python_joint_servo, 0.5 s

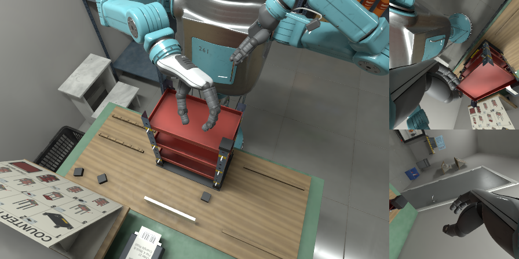R joints 117 7 -80 63 -82 44 155, 587 115 1366, 56 26 -78, 11 91 39, 43, tips 15 18 124, 24 76 126, 7 76 126. L joints 124 53 -63 125 -58 85 79, 342 132 1335, 79 -41 -45, 58 27 77, 16, tips 15 -31 125, 24 -62 125, 6 -62 125. Torso joints 360. Base. Camera 834 218 1785, -46 -20 -86, -39 92 -1
right.servo_j([2.049, 0.122, -1.396, 1.105, -1.430, 0.768, 2.713])
right.gripper.move(0.043)
right.move_thumb(0.015, 0.018, 0.124)
right.move_index(0.024, 0.076, 0.126)
right.move_middle(0.007, 0.076, 0.126)
left.servo_j([2.166, 0.927, -1.095, 2.188, -1.005, 1.487, 1.376])
left.gripper.move(0.016)
left.move_thumb(0.015, -0.031, 0.125)
left.move_index(0.024, -0.062, 0.125)
left.move_middle(0.006, -0.062, 0.125)
torso.move(0.360)
base.move(0.000, 0.000, 0.000)

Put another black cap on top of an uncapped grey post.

right.servo_j([2.087, 0.143, -1.376, 1.169, -1.479, 0.784, 2.777])
right.move_thumb(0.015, 0.017, 0.124)
right.move_index(0.024, 0.076, 0.125)
right.move_middle(0.006, 0.076, 0.126)
left.servo_j([2.136, 0.899, -0.976, 2.205, -1.007, 1.546, 1.438])
left.move_thumb(0.015, -0.030, 0.124)
left.move_middle(0.006, -0.063, 0.125)
torso.move(0.311)
